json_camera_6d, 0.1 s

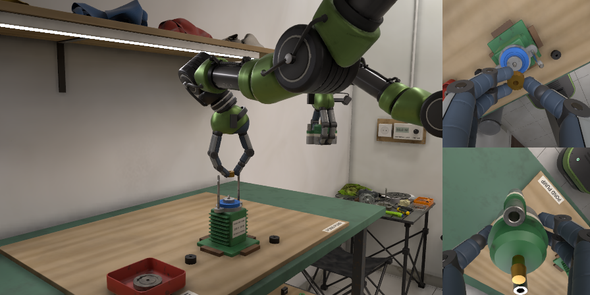R 300 -28 1179, -1 99 13, 14 13 -98, 49, tips 0 -33 145, 12 33 146, -12 33 147. L 21 52 931, 0 99 12, 98 -3 21, 11, tips 0 16 145, 12 -12 146, -12 -11 146. Base. Camera 366, 0 -99 -12
{"right": {"position": [0.300, -0.028, 1.179], "rotation": [0.990, -0.013, 0.143, 0.143, 0.126, -0.982], "gripper": 0.049, "thumb": [0.000, -0.033, 0.145], "index": [0.012, 0.033, 0.146], "middle": [-0.012, 0.033, 0.147]}, "left": {"position": [0.021, 0.052, 0.931], "rotation": [-0.208, -0.116, 0.971, 0.978, -0.027, 0.207], "gripper": 0.011, "thumb": [0.000, 0.016, 0.145], "index": [0.012, -0.012, 0.146], "middle": [-0.012, -0.011, 0.146]}, "base": [0.000, 0.000, 0.000]}

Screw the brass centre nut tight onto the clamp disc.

{"right": {"position": [0.300, -0.029, 1.178], "rotation": [0.990, -0.013, 0.143, 0.143, 0.126, -0.982], "gripper": 0.034, "thumb": [0.000, -0.012, 0.139], "index": [0.012, 0.014, 0.142], "middle": [-0.012, 0.016, 0.143]}, "left": {"position": [0.020, 0.091, 0.937], "rotation": [-0.158, -0.125, 0.979, 0.987, -0.014, 0.157], "gripper": 0.000, "thumb": [0.000, 0.009, 0.142], "index": [0.012, -0.005, 0.144], "middle": [-0.012, -0.005, 0.144]}, "base": [0.000, 0.000, 0.000]}
